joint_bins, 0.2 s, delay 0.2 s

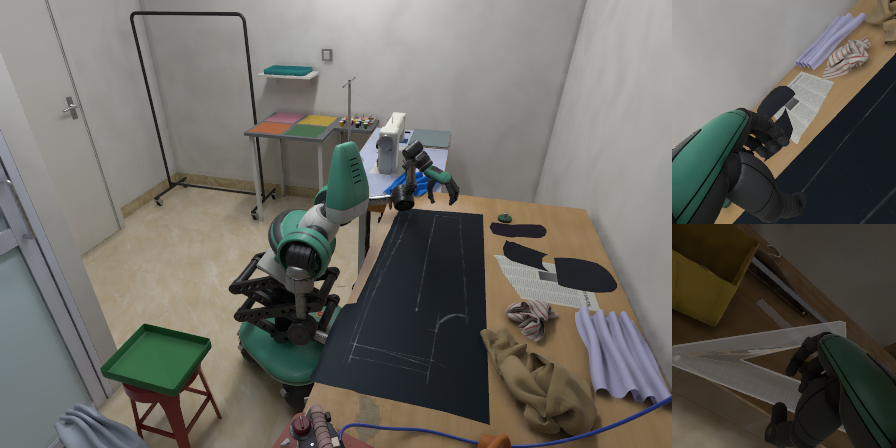R joints 27 14 1 98 14 -58 0, 599 -272 392, 0 0 -100, 100 2 0, 20, tips 16 22 107, 17 70 108, 6 45 64, -10 42 57, -22 41 52. L joints 119 21 -30 100 53 -115 32, 604 97 1007, 20 -6 -98, -94 28 -21, 57, tips 15 -10 124, 21 -82 126, 4 -83 125, -13 -83 121, -28 -85 109. Torso joints 8. Base. Camera 634 -1352 1731, -26 82 -51, 96 29 -1

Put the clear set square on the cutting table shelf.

136 131 119 114 126 136 137 14 128 128 128 128 128 128 128 128 128 128 128 128 128 128 128 128 128 128 128 128 128 128 151 128 128 128 128 128 128 128 128 128 128 128 128 128 128 128 128 128 128 128
